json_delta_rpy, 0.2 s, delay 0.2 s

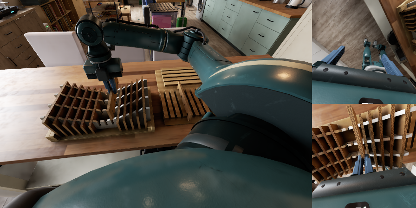R 454 -191 142, -1 0 -100, -63 -77 1, 7. L 319 243 295, 0 0 -100, 0 -100 0, 110. Base. Head -46 49. Camera 84 -55 466, 46 -47 -75, -72 -70 0

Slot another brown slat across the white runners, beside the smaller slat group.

{"right": {"position": {"x": 0.1, "y": 0.8, "z": -3.0}, "grip": 0.00}}
